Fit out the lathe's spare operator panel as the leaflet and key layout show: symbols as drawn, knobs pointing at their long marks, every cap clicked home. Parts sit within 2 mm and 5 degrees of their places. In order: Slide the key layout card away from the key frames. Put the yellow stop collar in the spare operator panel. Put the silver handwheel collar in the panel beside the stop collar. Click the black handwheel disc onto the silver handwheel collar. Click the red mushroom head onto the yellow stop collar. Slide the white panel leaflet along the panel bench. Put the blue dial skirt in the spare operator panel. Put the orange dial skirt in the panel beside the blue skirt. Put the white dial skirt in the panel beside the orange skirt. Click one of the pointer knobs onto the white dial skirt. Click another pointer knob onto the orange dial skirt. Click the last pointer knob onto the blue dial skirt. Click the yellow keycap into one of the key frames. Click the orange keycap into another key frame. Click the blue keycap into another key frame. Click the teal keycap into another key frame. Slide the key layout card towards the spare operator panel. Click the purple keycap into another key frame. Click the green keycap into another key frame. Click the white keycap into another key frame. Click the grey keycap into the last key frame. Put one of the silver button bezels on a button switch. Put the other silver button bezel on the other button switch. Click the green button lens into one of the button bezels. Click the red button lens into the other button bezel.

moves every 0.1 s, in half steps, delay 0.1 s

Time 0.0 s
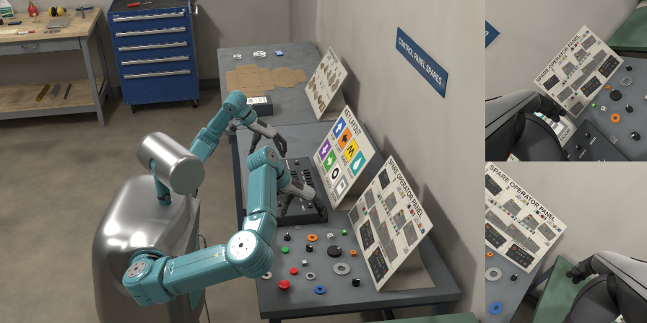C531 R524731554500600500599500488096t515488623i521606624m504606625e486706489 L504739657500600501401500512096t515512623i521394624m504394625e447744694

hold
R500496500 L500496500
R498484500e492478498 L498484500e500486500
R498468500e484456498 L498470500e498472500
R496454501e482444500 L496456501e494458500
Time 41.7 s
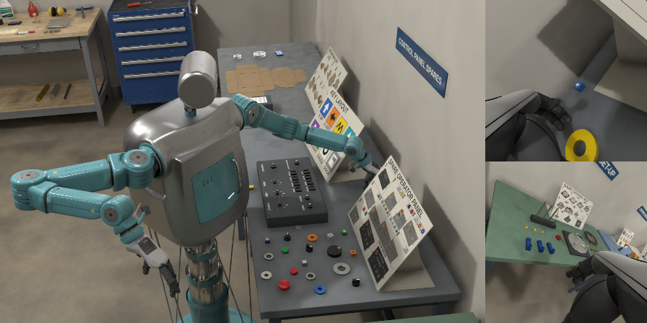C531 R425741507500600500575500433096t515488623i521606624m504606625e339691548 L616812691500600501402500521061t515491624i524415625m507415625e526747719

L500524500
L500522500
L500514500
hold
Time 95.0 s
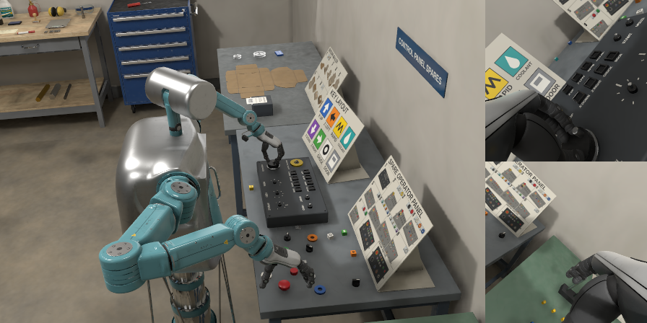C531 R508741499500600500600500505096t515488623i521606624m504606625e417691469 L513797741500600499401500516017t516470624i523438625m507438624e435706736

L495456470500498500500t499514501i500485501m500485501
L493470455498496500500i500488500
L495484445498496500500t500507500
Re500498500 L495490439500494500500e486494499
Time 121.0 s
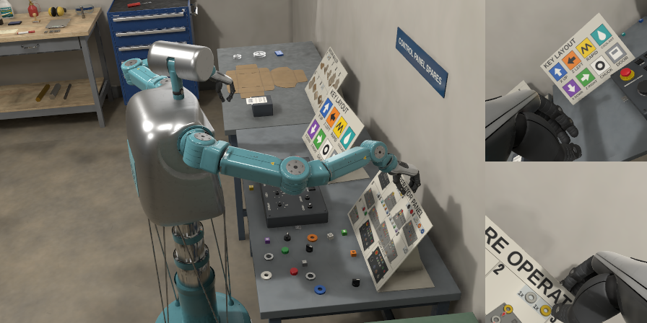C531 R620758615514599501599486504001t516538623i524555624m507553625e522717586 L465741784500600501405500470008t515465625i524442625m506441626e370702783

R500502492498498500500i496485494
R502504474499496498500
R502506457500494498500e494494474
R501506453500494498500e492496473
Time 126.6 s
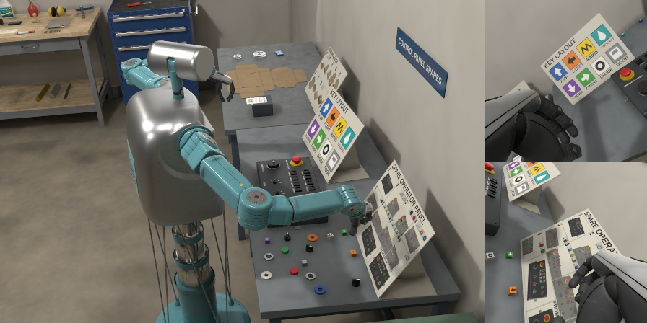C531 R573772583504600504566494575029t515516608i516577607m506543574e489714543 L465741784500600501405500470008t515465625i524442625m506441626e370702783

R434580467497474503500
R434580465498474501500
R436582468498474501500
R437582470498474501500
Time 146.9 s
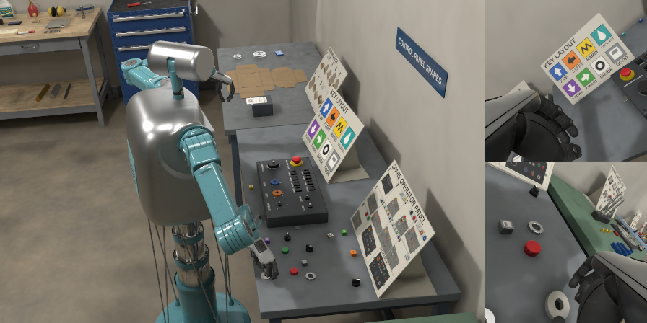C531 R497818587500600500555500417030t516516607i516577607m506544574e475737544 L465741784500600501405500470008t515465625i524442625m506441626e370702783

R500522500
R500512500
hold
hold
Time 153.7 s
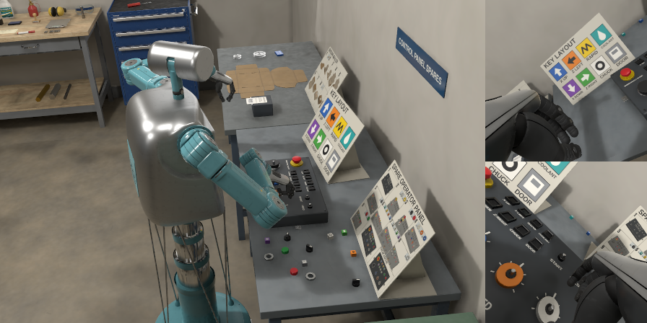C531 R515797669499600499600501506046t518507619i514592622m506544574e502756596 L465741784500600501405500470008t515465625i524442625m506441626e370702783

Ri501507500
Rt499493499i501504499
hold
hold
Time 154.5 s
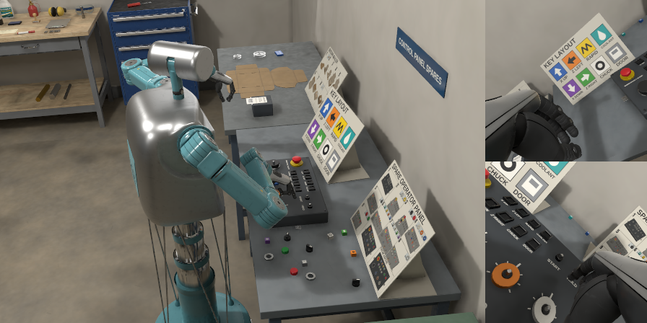C531 R517795667499600500600501506067t515491624i515601625m506544575e502756595 L465741784500600501405500470008t515465625i524442625m506441626e370702783

R544482422500504500500t500513500i500488500e505464421
R551488410498504500500t500510500i500488500e500454407
R557492405500504498500t500511500i500488500e492448401
R558498401t500513500i500488500
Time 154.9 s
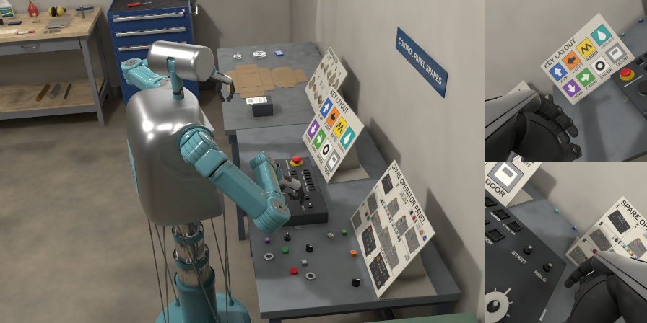C531 R526792651500600500600500503043t516507625i516585625m506544575e503749579 L465741784500600501405500470008t515465625i524442625m506441626e370702783

R560502399500504500500t500511500i500488500
R560506399t500509500i500495500
R558510401t500501500i500496500
R558512401500502500500t500502500
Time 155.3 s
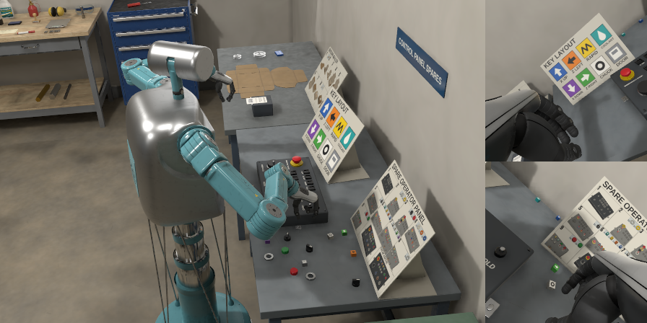C531 R539792630500600500600500501024t515520625i516574625m506544575e498738560 L465741784500600501405500470008t515465625i524442625m506441626e370702783

R558514401500504500500t500501499i500496499m500500499
R560516401t500506499i500493499m500500498
R558518401500504498500t500501500i500499500m500499500e480456466
R558520401t500504500i500497500m500499500
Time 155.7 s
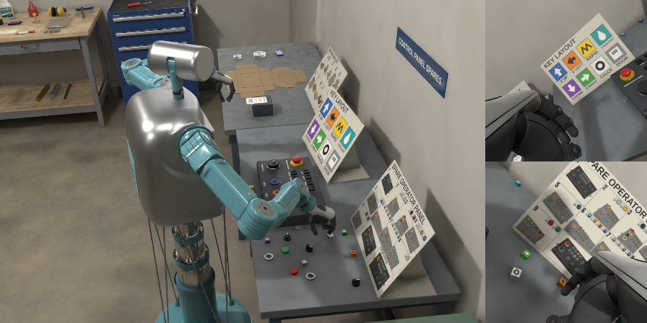C531 R551796610499600500600501499019t516522624i516569625m506544573e492728549 L465741784500600501405500470008t515465625i524442625m506441626e370702783

R557522403500504500500t499499500i499503500m500500501
R557524403
R557524405
R550524416500504498500t500499500
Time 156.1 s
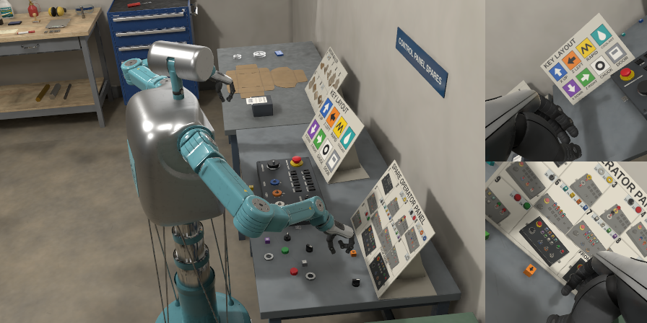C531 R563800589499600500600501497020t515522624i515571625m506543574e489722545 L465741784500600501405500470008t515465625i524442625m506441626e370702783

R543524426
R533524442
R525520459498502500500
R514512477
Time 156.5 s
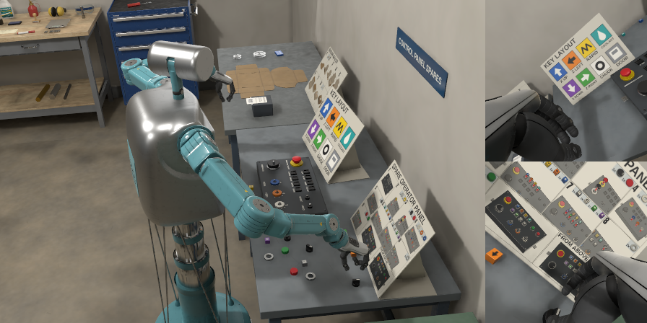C531 R571805575500600501600500495021t515522624i515572625m506543574e490723545 L465741784500600501405500470008t515465625i524442625m506441626e370702783

hold
hold
hold
R497512497
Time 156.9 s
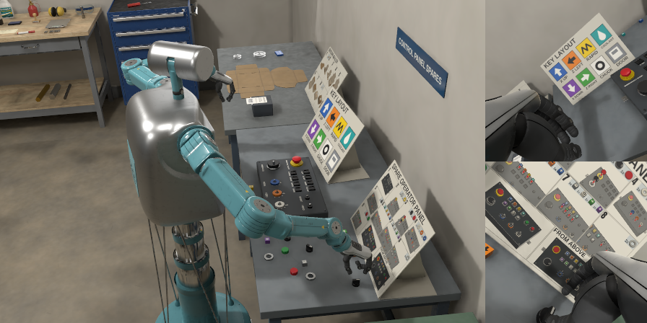C531 R573806573500600500600500495021t515522624i515572625m506543574e490723546 L465741784500600501405500470008t515465625i524442625m506441626e370702783

R494524492
R493532494
R497532497
R500526500
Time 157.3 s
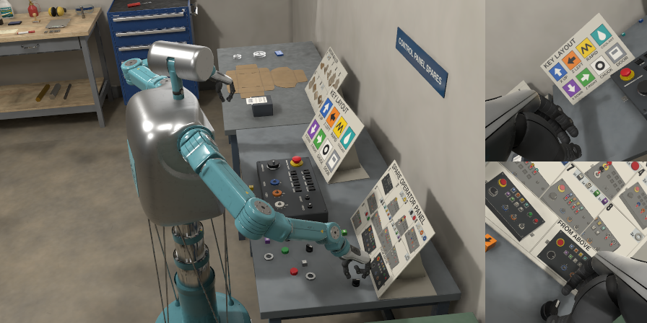C531 R572811572500600500600500495021t515522624i515572625m506543574e490725547 L465741784500600501405500470008t515465625i524442625m506441626e370702783

R500518500
R500510500
hold
hold
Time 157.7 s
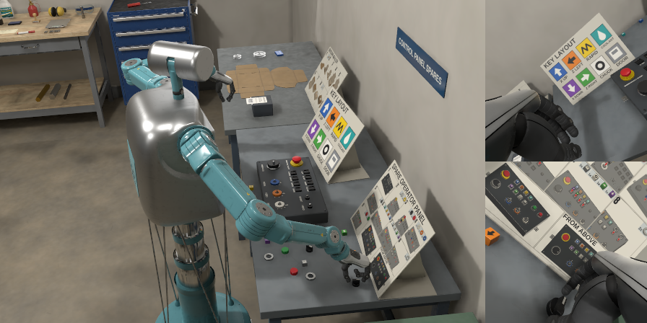C531 R572815572500600500600500495021t515522624i515572625m506543574e491728548 L465741784500600501405500470008t515465625i524442625m506441626e370702783

hold
Rt500504500i500497500
hold
Rt500504500i500496500
Rt500504500i500497500
Ri500496500
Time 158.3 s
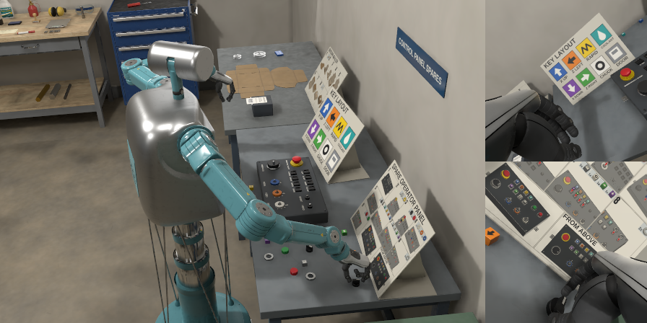C531 R572815572500600500600500495016t515526624i515569625m506543574e491728548 L465741784500600501405500470008t515465625i524442625m506441626e370702783

Rt500503500
Rt500503500i500496500
Rt500499500i500499500
Rt500507498i501493498m500500499
Rt501515496i502486496m500500497
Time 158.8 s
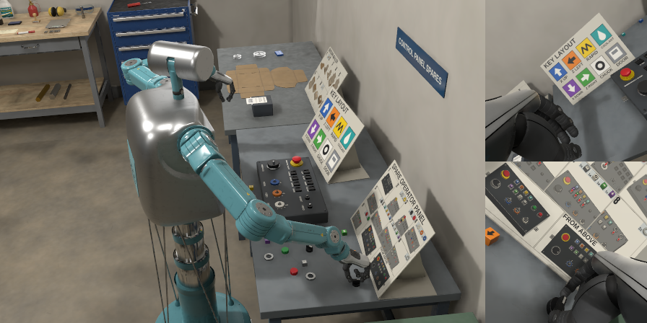C531 R572814572500600500600500495012t515528624i515566625m506543574e491728548 L465741784500600501405500470008t515465625i524442625m506441626e370702783

Rt502520494i503482494
Ri503482494m500500497
R500492502t502519494i503481494m500500497
R499478504m500500497
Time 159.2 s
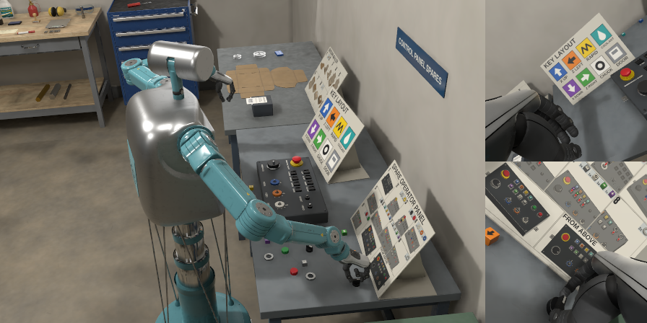C531 R572815572500600500600500495009t515530624i516565625m506543571e491728548 L465741784500600501405500470008t515465625i524442625m506441626e370702783

R494464517500508500500m500500497
R484458541500518500500m500500497
R473456566500526500500
R466450580500530500500m500500497e509496504
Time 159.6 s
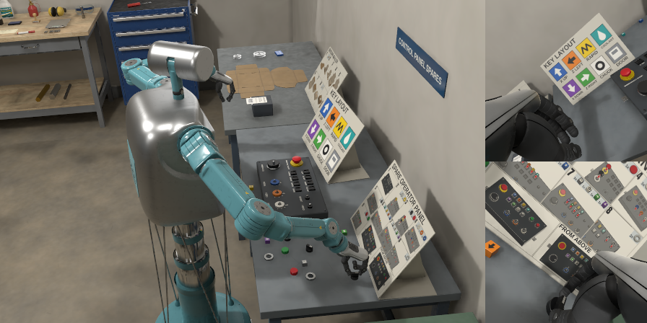C531 R570808576500600500599500489009t515530624i516564625m506544567e490725547 L465741784500600501405500470008t515465625i524442625m506441626e370702783

R461450589500530500500
R458452593500528500500
R455458598500526500500m500501498
R453460600500520500500
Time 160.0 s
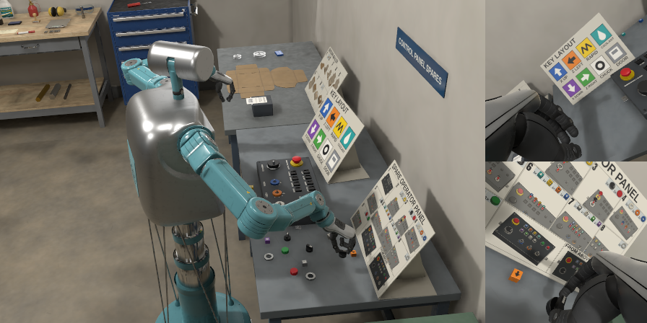C531 R562798594501600500595499468009t515530624i516564625m506544564e493727549 L465741784500600501405500470008t515465625i524442625m506441626e370702783

R451466599500514502500
R447472598500510502500e534536554
R444478600500504502500e535536560
R444484600500498502500e531538565
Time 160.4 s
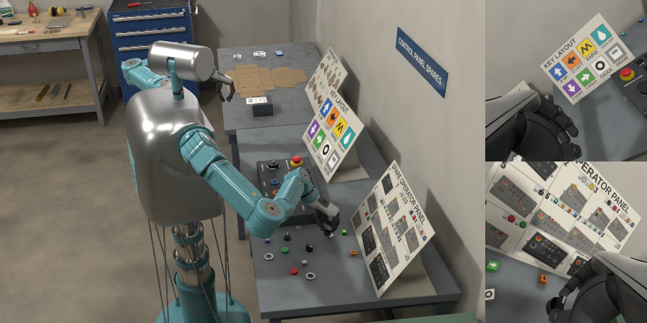C531 R552791614501600500590499457009t515530624i516564625m506545563e499734558 L465741784500600501405500470008t515465625i524442625m506441626e370702783

R442490599500492502500e526540568
R440496599500486500500e522540569
R439502598500480500500t503520494e518538570
R439506596500474502500e513534571
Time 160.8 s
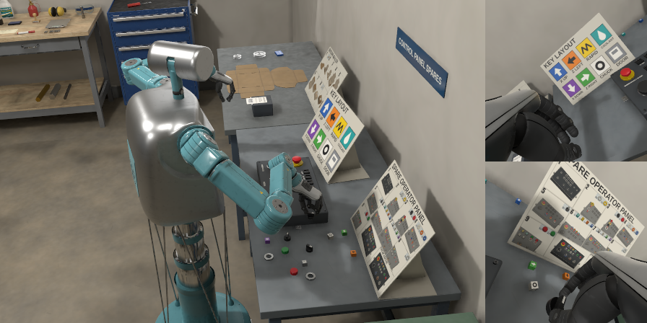C531 R540788635501600500592499461009t515530624i516564625m506545563e504742572 L465741784500600501405500470008t515465625i524442625m506441626e370702783

R437510596500470502500e510530568
R438516594500468500500e504528567
R440520586502466500500e502524560
R446522575502468500500e500520551
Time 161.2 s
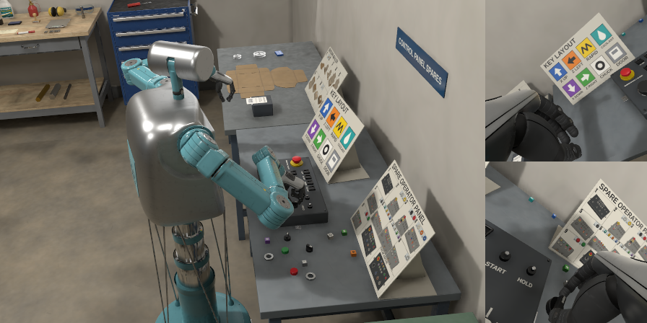C531 R527790655501600500598499481009t516530624i516564625m506545563e506749587 L465741784500600501405500470008t515465625i524442625m506441626e370702783

R456522561500472500500e498516541
R465518549500476500500
R477512534500482502500
R490506514
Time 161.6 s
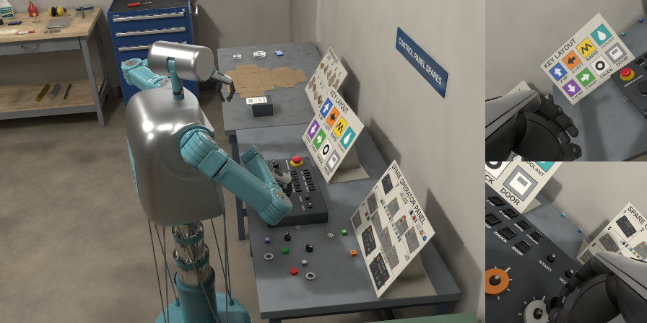C531 R517794668501600500600499502009t516530624i516564625m506545563e506752596 L465741784500600501405500470008t515465625i524442625m506441626e370702783

R497502503502498500500
hold
hold
R500502498500502500500
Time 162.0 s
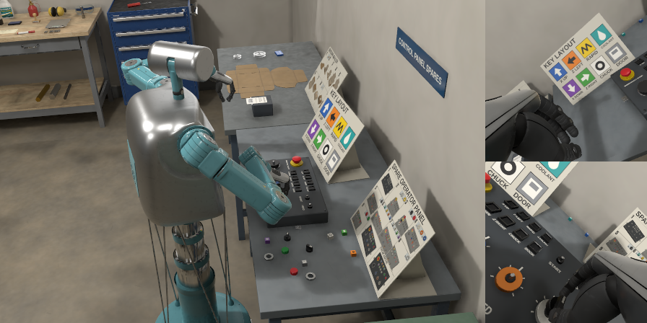C531 R515795670500600500600500506009t516530624i516564625m506545563e506753597 L465741784500600501405500470008t515465625i524442625m506441626e370702783

R501506496500504500500
R501510496
R500514498
R500516500
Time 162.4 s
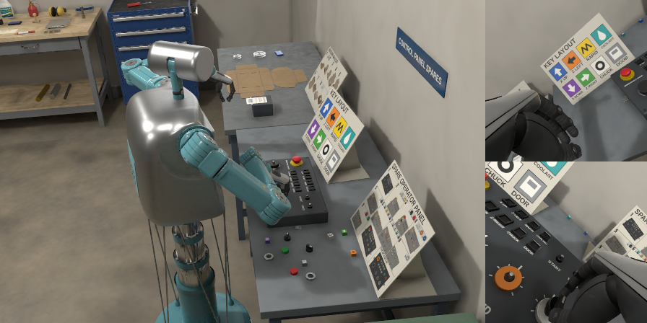C531 R515796670500600500600500504009t516530624i516564625m506545563e505753597 L465741784500600501405500470008t515465625i524442625m506441626e370702783

R500520500
R500518500
R500518498
hold
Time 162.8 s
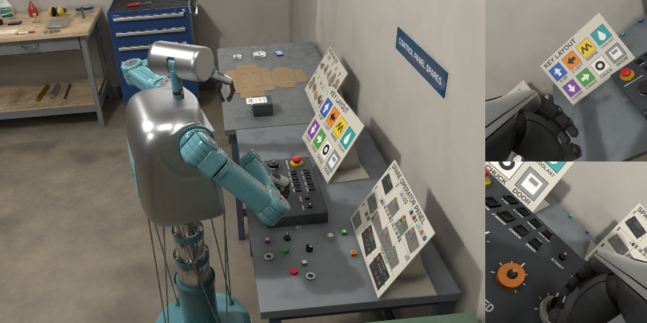C531 R515799670501600501600499504009t516530624i516564625m506545563e504754597 L465741784500600501405500470008t515465625i524442625m506441626e370702783

R500514498
hold
R500514498
hold
R500508498
R500500498
R500496498
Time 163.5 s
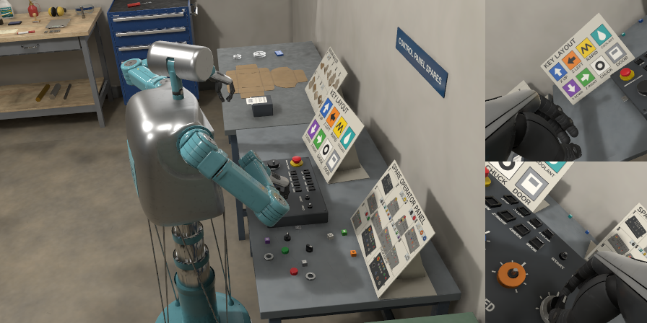C531 R515799670501600501600499504009t516530624i516564625m506545563e504754596 L465741784500600501405500470008t515465625i524442625m506441626e370702783

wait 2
Rt502515495i501486495
R502500500t501505499i500495499
Rt500499500i500501500
Rt500499500
R500494500t500499500i501502500
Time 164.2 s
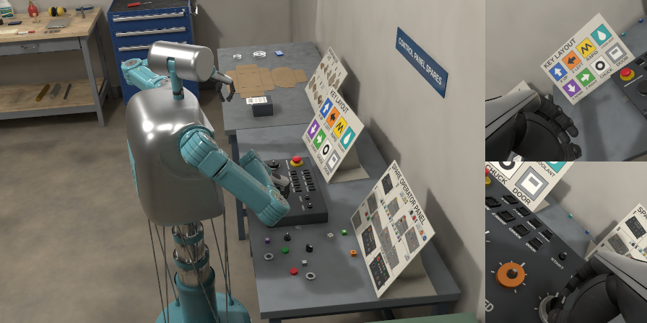C531 R515799670500600500600500504011t516528625i516565625m506545563e504754597 L465741784500600501405500470008t515465625i524442625m506441626e370702783

R500488500t500498500i500502500
R500480500t500494500i500506500m500500502
R500476500i499505500m500499506e510488502
R500484500t499496500
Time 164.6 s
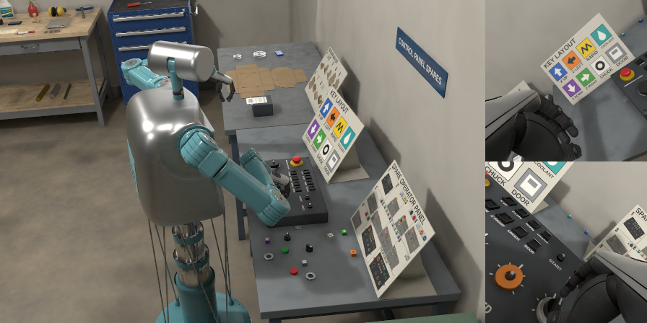C531 R515796670500600500600500504016t516525625i516568625m506545563e505754597 L465741784500600501405500470008t515465625i524442625m506441626e370702783

R500494500t499499500m500500506
Rm500500506
hold
hold
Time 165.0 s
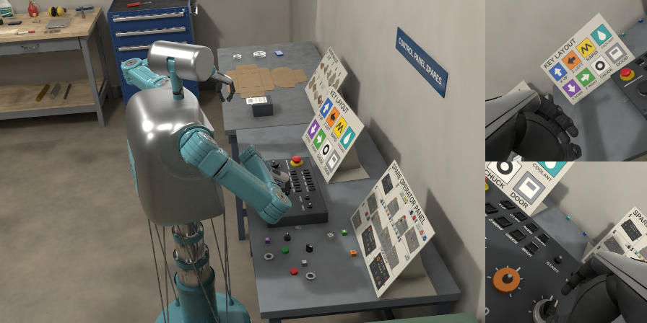C531 R515794670500600500600500504021t515522625i515572625m506544571e506752597 L465741784500600501405500470008t515465625i524442625m506441626e370702783

R506492485500512500500m500500501
R514484468498526500500
R524490446498534500500m500500501
R529504431500538500500
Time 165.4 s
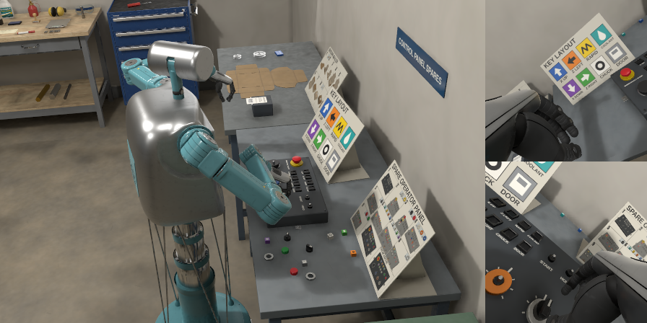C531 R517793667500600500600500495021t515522625i515572625m506543574e505753596 L465741784500600501405500470008t515465625i524442625m506441626e370702783

R535516416500538500500e489496444
R539522411500538500500e489490437
R542526407500538500500e485488436
R542530405498536500500
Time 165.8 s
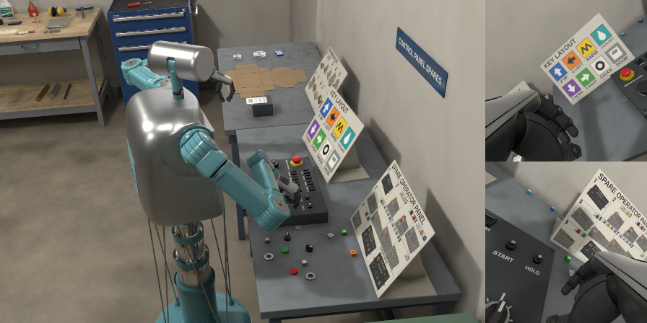C531 R524795650500600500595500469021t515522625i515572625m506543574e503752585 L465741784500600501405500470008t515465625i524442625m506441626e370702783

R542530405498536500500
R539530409500536500500
R535528418500534500500
R530524429500532500500e489486468
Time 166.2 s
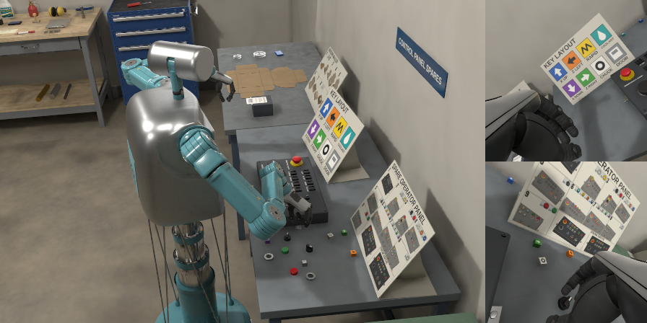C531 R533801631500600500583500445021t515522625i515572625m506543574e499750573 L465741784500600501405500470008t515465625i524442625m506441626e370702783

R524522444500530500500
R518518459500526500500
R510512478500516500500
R504504493
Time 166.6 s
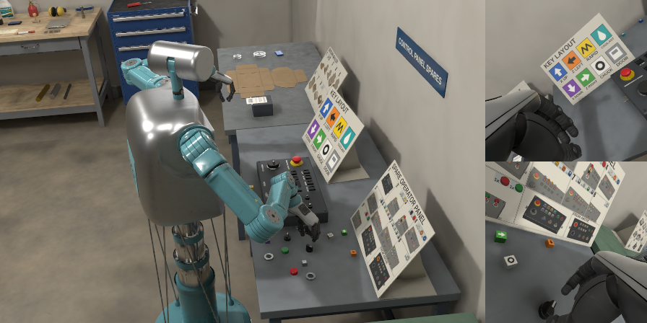C531 R538806619499600500569501428021t515522625i515572625m506543574e497748568 L465741784500600501405500470008t515465625i524442625m506441626e370702783

hold
hold
R500512500498502500500
R500524500498504500500
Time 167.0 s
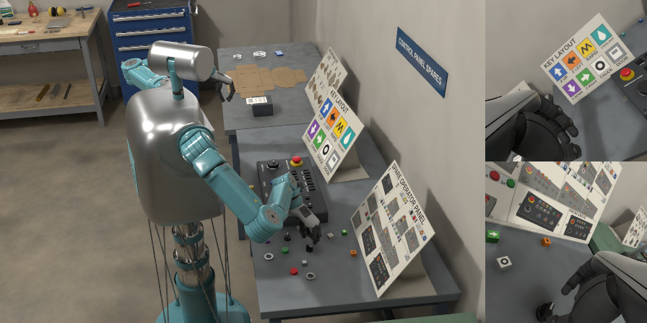C531 R538807618500600500567500426021t515522625i515572625m506543574e496748568 L465741784500600501405500470008t515465625i524442625m506441626e370702783

R500532500
R500532500
R500526500
R500516500
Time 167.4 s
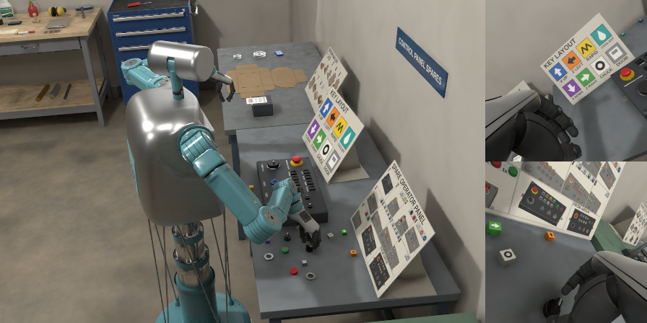C531 R538813618500600499566500425021t515522625i515572625m506543574e496750570 L465741784500600501405500470008t515465625i524442625m506441626e370702783

R500508500
hold
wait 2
Rt500506500i500496500
hold
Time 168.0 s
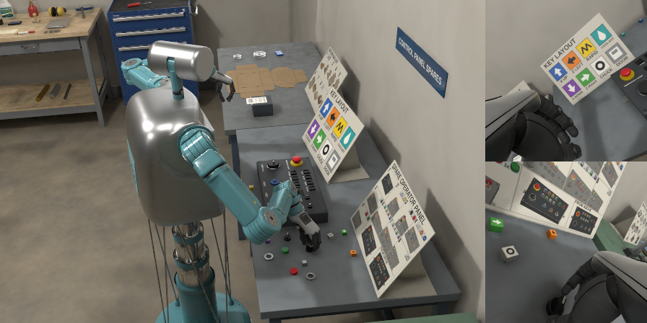C531 R538814618500600499566500425021t515522625i515572625m506543574e495751571 L465741784500600501405500470008t515465625i524442625m506441626e370702783

Rt500506500i500496500
Rt500505500i500496500
Rt500505500i500496500
Rt500502500i500496500
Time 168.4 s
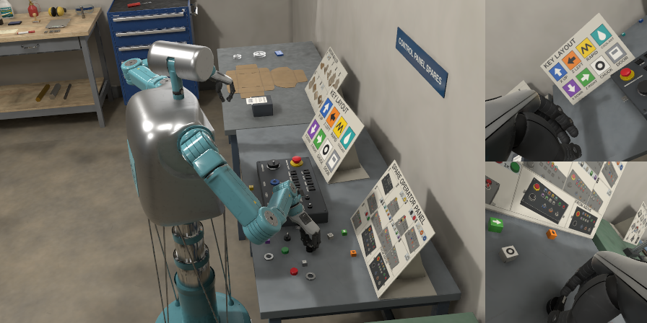C531 R538814618500600499566500425012t515528625i516567625m506543574e495751571 L465741784500600501405500470008t515465625i524442625m506441626e370702783

R500492500500498498500t500507498i500494498m500500499
R498478501500496500500t501514495i502486496m500500497
R494466517500488500500t502521492i503481493
R486462542500478500500t502520493m500500497
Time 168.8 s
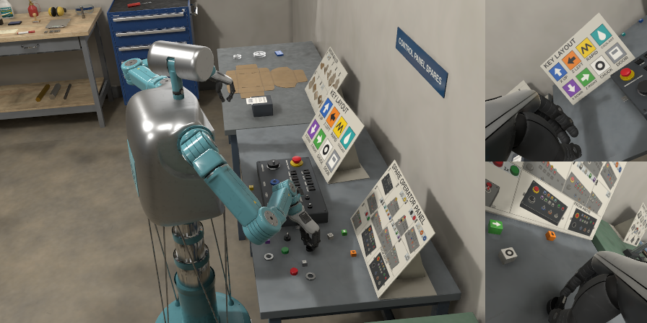C531 R538812618500600499567499426009t515530624i515565625m506543573e495751570 L465741784500600501405500470008t515465625i524442625m506441626e370702783

R477458566500472500500i503480493m500500497e519500523
R471454583500472500500m500500497e525504541
R471452594500472500500m500500497e528508554
R472452598500472500500
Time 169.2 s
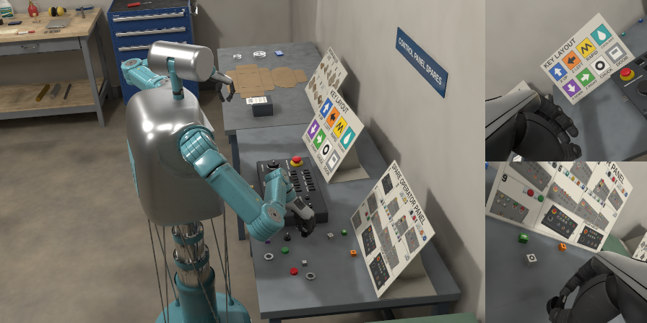C531 R534804630501600500579499439008t515531624i516565625m507544569e499750574 L465741784500600501405500470008t515465625i524442625m506441626e370702783

R471456600500470502500m500500497e540494572
R468460603500470502500e561466579
R468466603500470500500m500500497e559456585
R468472605500468500500e538472586
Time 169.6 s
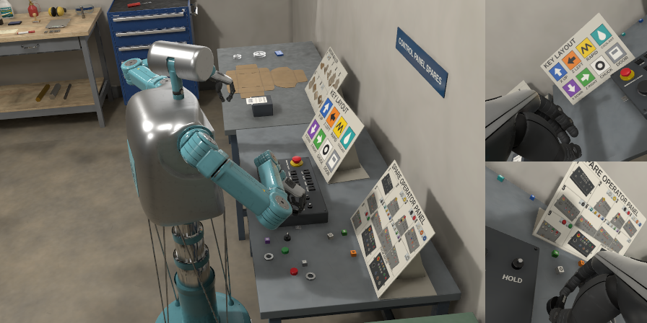C531 R527794651501600499590499457008t515531624i516565625m507544566e507749589 L465741784500600501405500470008t515465625i524442625m506441626e370702783

R468482605500466502500e518490585
R466494605500464502500m500501498e506498584
R467504599502466500500e500500574
R470514587502468500500e495502563
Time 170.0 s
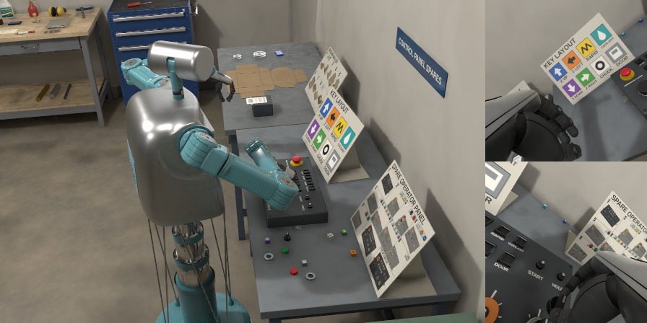C531 R521791673500600499598499480008t515531624i516565625m507544564e512745607 L465741784500600501405500470008t515465625i524442625m506441626e370702783

R474520570502470500500e493502546
R479524552500474500500
R486520533502480500500
hold
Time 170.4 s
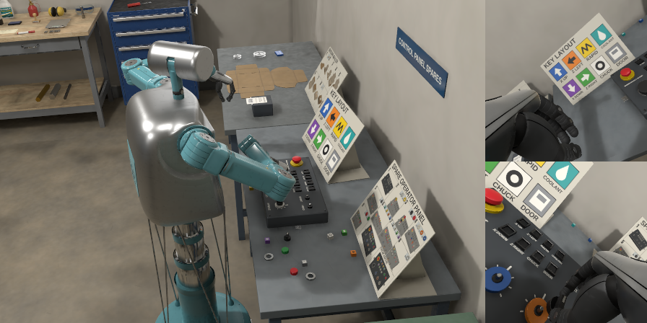C531 R515794688501600499600499501009t515531624i516565625m507545562e511745618 L465741784500600501405500470008t515465625i524442625m506441626e370702783

hold
R500500500
hold
hold
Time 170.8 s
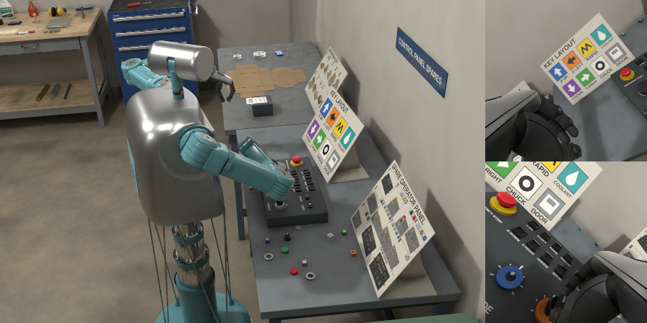C531 R514796690500600500600500506009t515531624i516565625m507545562e511746619 L465741784500600501405500470008t515465625i524442625m506441626e370702783

R500502500500502500500
R498504500500504500500
R498508500500504500500
R500510500
R500514500
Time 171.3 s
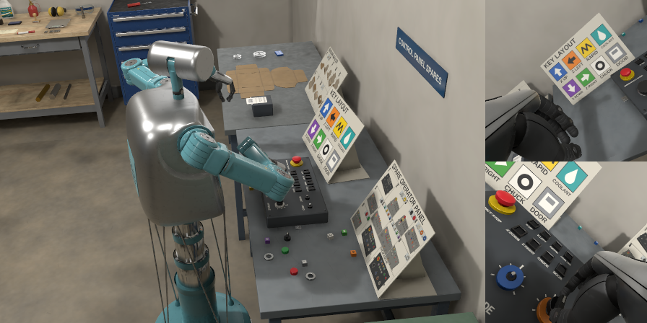C531 R514796690500600500600500504009t515531624i516565625m507545562e510746619 L465741784500600501405500470008t515465625i524442625m506441626e370702783

R500516500
R500518498
R500518498
hold
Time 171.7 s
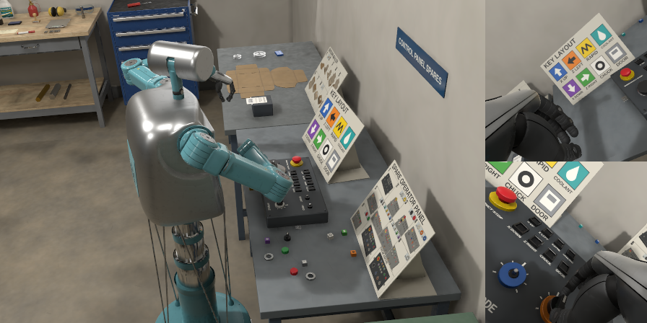C531 R514799690501600500600499504009t515531624i516565625m507545562e510747619 L465741784500600501405500470008t515465625i524442625m506441626e370702783

hold
R500504500
R500496500
R500496500
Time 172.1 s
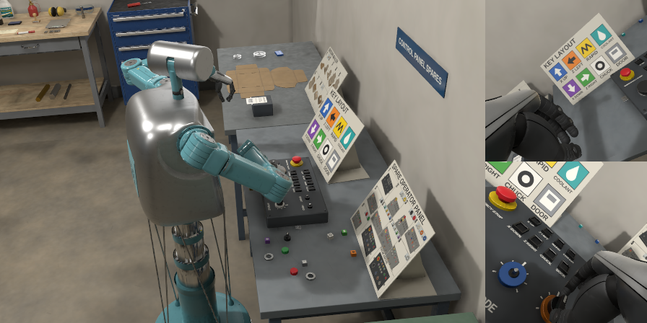C531 R514799690501600500600499504009t515531624i516565625m507545562e509748619 L465741784500600501405500470008t515465625i524442625m506441626e370702783

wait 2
R500500500t502515496i501486496
Rt501505499i501495499
Rt500499500i501500500
Rt500499500i501501500
R500494500t500498500i500502500
R500488500t500498500i500502500
